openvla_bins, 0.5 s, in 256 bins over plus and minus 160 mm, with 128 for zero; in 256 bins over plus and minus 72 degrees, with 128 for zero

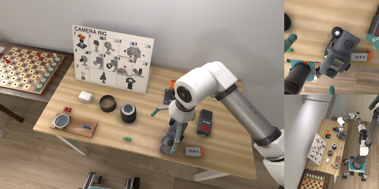R 123 136 652, -3 53 85, 81 51 -29, 175, tips 0 -97 199, 83 48 200, -83 48 200. Base. Camera 767, 2 -53 -85

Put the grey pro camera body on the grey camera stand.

127 140 148 128 128 128 255 128 128 128 128 128 128 128 128 128 128 128 128
